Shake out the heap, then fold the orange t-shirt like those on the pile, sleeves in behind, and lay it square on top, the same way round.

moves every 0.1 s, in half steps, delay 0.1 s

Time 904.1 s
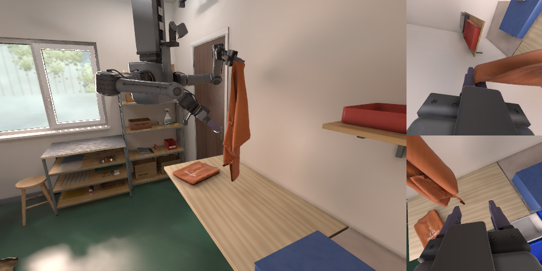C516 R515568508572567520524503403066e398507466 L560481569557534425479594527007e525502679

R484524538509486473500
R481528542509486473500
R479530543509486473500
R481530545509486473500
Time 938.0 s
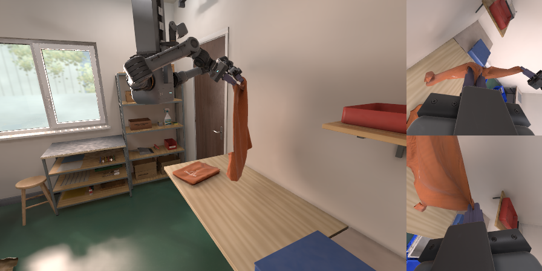C516 R542510521581557510558421481003e430493471 L569510610539553425448446435007e499480725

R495500484 L505500516
R494500483 L506500517
R497496483 L507496515
R505480485 L512480509
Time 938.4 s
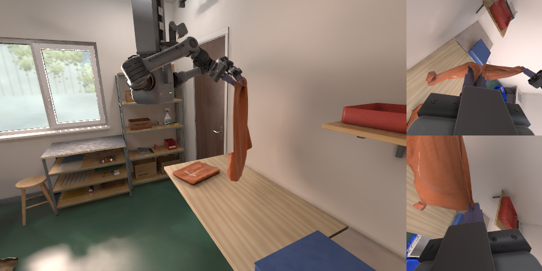C516 R541510519581557510558421481003e428494471 L570510613539553425448445435007e499481726

R524460485 L527460498e506476482
R570436476 L570436480e529456447
R612418464 L613418466e548444410
R588460472 L588462472e543480432
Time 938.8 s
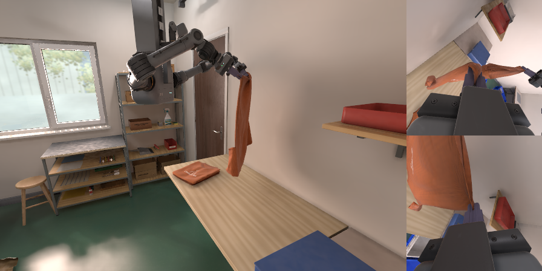C516 R551500514581557511558421481003e433491473 L581499611538553425447445435007e501476721

R497570499 L498570501e509546515
R422658522 L425656527e477584577
R406654530 L407650531e461578582
R430578524 L428578521e467544553
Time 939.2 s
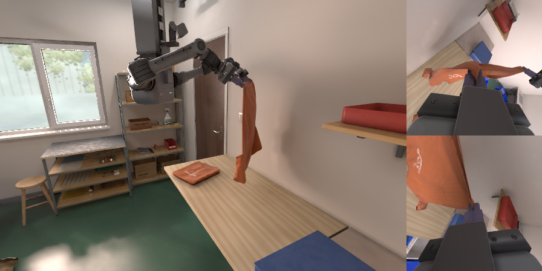C516 R548517515581557510558421481003e433495472 L578517612539553425448446434007e504482720

R475496508 L474496507500500500500e486504516
R543418486 L544416487e519460465
R594366470 L595366472e542432423
R597366471 L598366468e541432414
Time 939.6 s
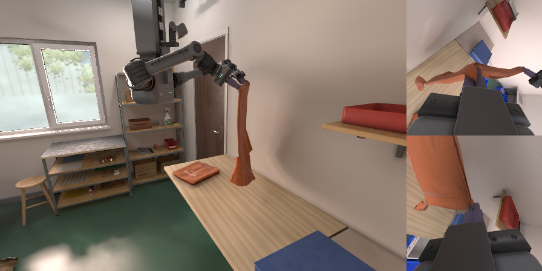C516 R549511514581557511558421481003e430497471 L579511612539553425448445435007e502484724

R519488493 L521486492e510490482
R440618518 L442616519e477556559
R405662528 L405660532e461578582
R424590525 L423590524
